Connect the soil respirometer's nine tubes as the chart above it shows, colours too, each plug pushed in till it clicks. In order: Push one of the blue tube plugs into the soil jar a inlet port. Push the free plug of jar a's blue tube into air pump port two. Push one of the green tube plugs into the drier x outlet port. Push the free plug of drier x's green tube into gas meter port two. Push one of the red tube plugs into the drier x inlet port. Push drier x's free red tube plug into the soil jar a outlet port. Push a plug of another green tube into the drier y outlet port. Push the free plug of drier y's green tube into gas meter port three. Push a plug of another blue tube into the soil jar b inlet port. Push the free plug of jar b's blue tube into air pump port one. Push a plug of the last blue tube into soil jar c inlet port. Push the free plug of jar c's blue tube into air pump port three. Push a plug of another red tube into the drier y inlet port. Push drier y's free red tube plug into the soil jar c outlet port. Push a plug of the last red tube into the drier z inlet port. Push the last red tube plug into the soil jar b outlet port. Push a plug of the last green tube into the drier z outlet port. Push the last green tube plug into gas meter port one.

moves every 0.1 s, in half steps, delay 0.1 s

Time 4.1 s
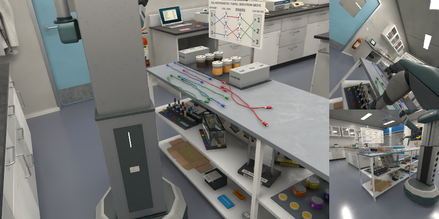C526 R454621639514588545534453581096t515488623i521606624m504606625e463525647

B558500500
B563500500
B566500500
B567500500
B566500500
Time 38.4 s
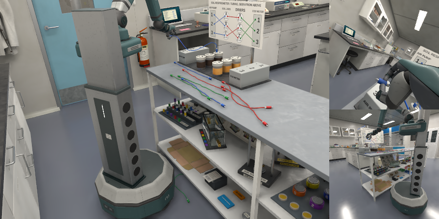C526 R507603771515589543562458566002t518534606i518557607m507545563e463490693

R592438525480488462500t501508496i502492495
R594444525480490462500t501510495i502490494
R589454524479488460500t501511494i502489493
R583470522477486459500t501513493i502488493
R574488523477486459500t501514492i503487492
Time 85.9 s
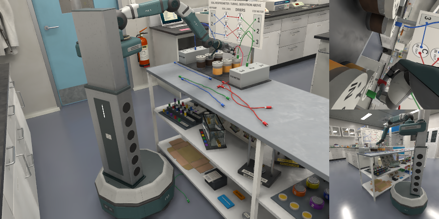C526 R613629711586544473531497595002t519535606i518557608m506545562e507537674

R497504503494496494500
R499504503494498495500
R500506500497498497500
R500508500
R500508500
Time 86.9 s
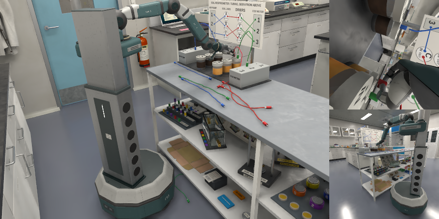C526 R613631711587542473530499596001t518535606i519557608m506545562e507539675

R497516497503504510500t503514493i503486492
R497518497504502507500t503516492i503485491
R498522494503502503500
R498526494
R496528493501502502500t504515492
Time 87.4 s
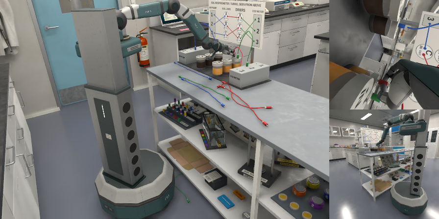C526 R613632711584547473532497595001t516536606i519558608m506545562e507539674

R496530493
R496528493
R496530493499500503500
hold
hold
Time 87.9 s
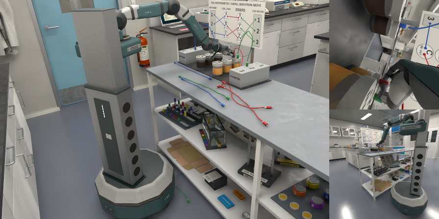C526 R613634711584546474532495594000t516536605i519558608m506545562e507541674

R497520497495500504500
R497510499493498504500
R499504498493498504500
R500502500t502511494i502487493
R499502498496498501500t500504498i501495498
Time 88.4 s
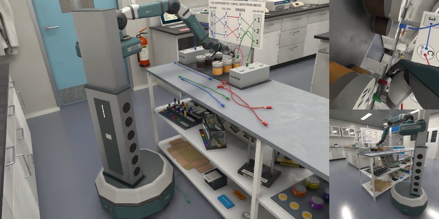C526 R613633711584548473532498595001t518536606i519558608m506545562e507540674

Rt499499500i500501500
Rt499497500i500503500
R499504498500500500500t499495500i500505500
Rt500494501i499506499m500499505
Rt501497500m500499506
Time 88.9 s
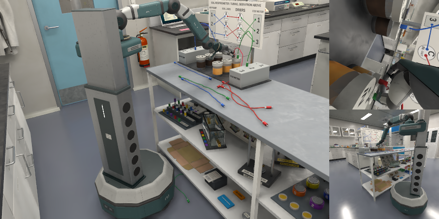C526 R613634711584547473531500595007t517531606i519562608m506545562e507539674

Rt501499500i499502500m500500506
R498498501i499500500m500500506
R487492504m500500506
R471484509500498500500i500499500
R451474505500496500500
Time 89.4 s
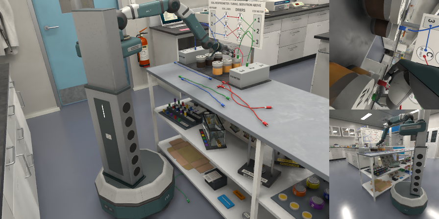C526 R611632711584547473531499595010t517529606i517565608m506544573e507538675

R436468497503498503500
R424466478516506512500
R416468459529516518500
R426476446534522523500
R440486437535528525500
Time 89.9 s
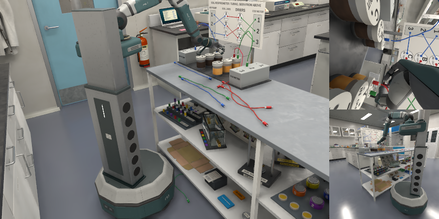C526 R591625706578558476537489592010t517529606i518565608m506544574e502519674

R455494430537530524500
R464500425537532524500
R471504423534534523500
R476504424533534519500
R478506423535536518500
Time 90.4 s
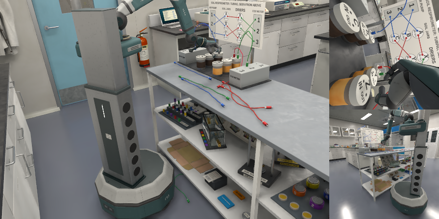C526 R579625688556581480565472570010t517529606i518565608m506544574e500508666

R480506423535536516500
R479508421533536517500
R480508423532536515500
R480508424533538513500
R480508424533538513500
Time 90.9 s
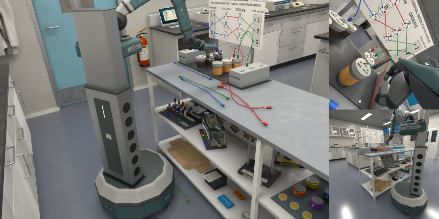C526 R573627668538592493588466533010t517529606i518565608m506544574e500504655

R481510426533538511500
R483510428533538511500
R484514430532538509500
R483516432532538509500
R484522436532540509500
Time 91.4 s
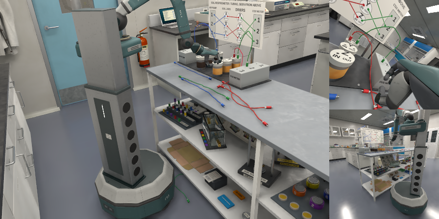C526 R567630650529595510595472489010t517529606i518565608m506544574e501503645

R487526439533540506500
R491534446533538504500
R496544453533538504500
R499554463531534505500
R504558473528530504500
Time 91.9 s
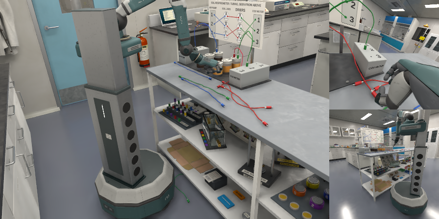C526 R565639637531590529585487449010t517529606i518565608m506544574e504509636

R505554482524524503500
R507548487518518503500
R507540496511512501500
R507530502504504501500
R508522504
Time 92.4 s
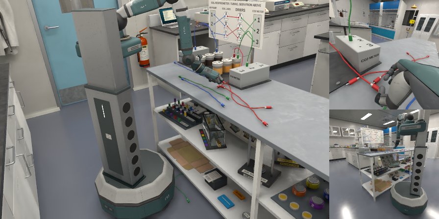C526 R567652634535585539575500434010t517529606i518565608m506544574e509522632

R505516503500500500500
R503508501
hold
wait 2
R503506503
R509512508500498500500
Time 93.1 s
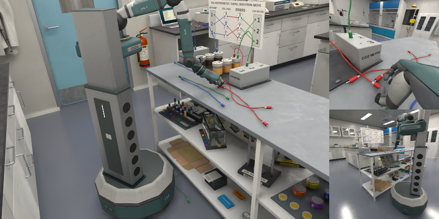C526 R568655635535585539575500434010t517529606i518565608m506544574e510526633

R509516510
R508516506500498500500
R503518503
R503518501
R505514503
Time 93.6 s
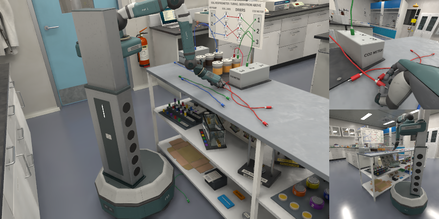C526 R570659637534585540576500435010t517529606i518565608m506544574e511530634

R508512506500498500500
R509508508
R507502508500498500500t500505500i500495500
R506502506
hold
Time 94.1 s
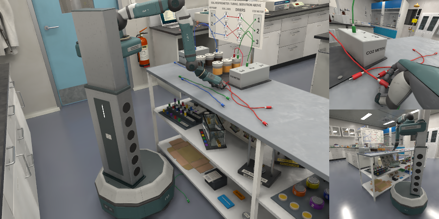C526 R572662638534585540577500436009t518530606i518563607m506544574e512533635

Ri501496500
Rt500499500i500499500
Rt500499499i500499499m500500497
Rt500501499i500498499
R498492501495496504500m500500497
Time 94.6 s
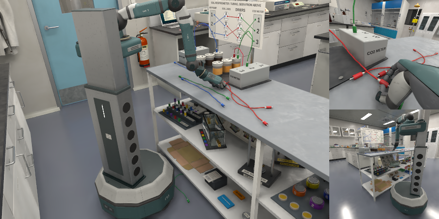C526 R572662638534585540577500436004t518532606i518559607m506544573e512533635

R497482503490490507500m500500497
R494480508485482511500t500501500m500500497
R488484516478474515500
R485490519476468516500
R486494517473464515500
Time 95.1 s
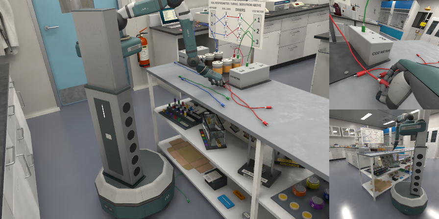C526 R570659640522592534585500447003t518533606i518559607m507544568e511527636

R486498517473462513500
R488498516474462510500
R490498516475462508500
R492498513475462506500
R492500513474462504500
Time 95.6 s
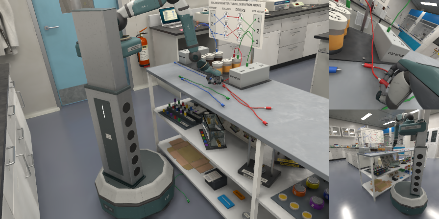C526 R566658643503599513598500479003t518533606i518559607m507544568e510522639

R492500513475462502500
R492504513475462500500
R493508511474462498500
R496510508473462496500
R497512505473462494500
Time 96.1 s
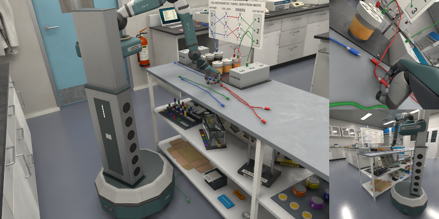C526 R564659645502599489599500515003t518533606i518559607m507544568e510522643

R499512503472464492500
R499512503472464490500
R501508502473466488500
R501502502472466484500
R498502501471468482500
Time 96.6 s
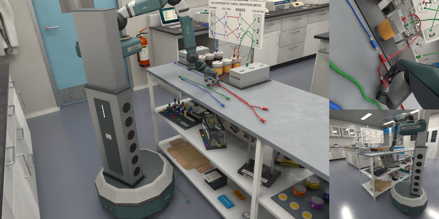C526 R564661645516594469589500545003t518533606i518559607m507544568e511525645

R498502501472470479500
R498502501472472477500
R498502501474476477500
R498502501479482479500i500497500
R500502500484488484500
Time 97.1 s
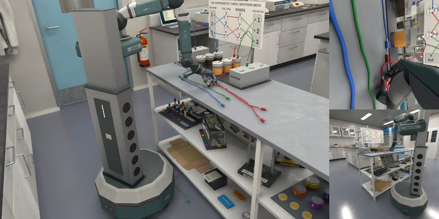C526 R565661645545576453572500570003t518534606i518559607m507544568e512530647

R500502500491494492500t500501500i501497499
Rt500502500
hold
hold
R499500498t500504498i500495498
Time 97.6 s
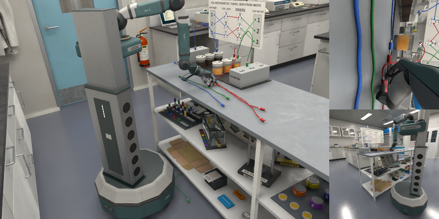C526 R565660645554569451567500574003t518533606i519559608m507544568e512533647

R499496498t500509496i501491496
R500486500t501514493i502487493m500500498
R501474502502500499500t501510495i502491495m500500497
R501454504508504498500t501507497i501493497m500500497
R499438509514508498500m500501497
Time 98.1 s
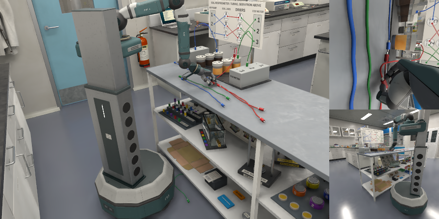C526 R565657645553569451568500574001t517534606i518557607m507544566e512530647

R500418515522512497500
R500400519531518499500
R499386523539522498500t501508496
R500380525543522497500t501510495i502491495
R503382530545522496500t501511494i502490494
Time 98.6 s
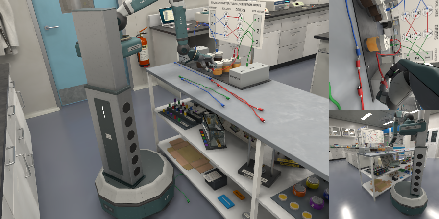C526 R565634650549579462577482562002t517534606i518557608m507545563e503508648

R506390538547522498500t502513493i503488493
R512404553548518499500t502512494i502489494
R519420567550516499500t501507497i501493497m500501499
R528440581550512499500
R534456594551510501500t502509495i502491495
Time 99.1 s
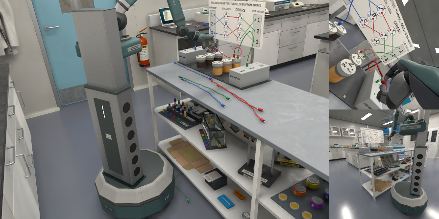C526 R567606663546589491585459532002t517534606i518557607m507545563e488488650

R539474605549508503500t502511494i502490494
R542488613549506503500t502513493i502488493
R542496615548504506500t502514492i503487492
R542500613546504506500t502516491i503486491
R540500607544504507500
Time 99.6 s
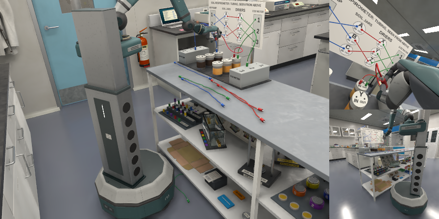C526 R578599693543586529589454505002t517534606i519557607m507546562e489492660

R537500604542504508500t502515492
R536504600542504508500
R533510592541504510500
R529520585539504511500
R525526580539504511500
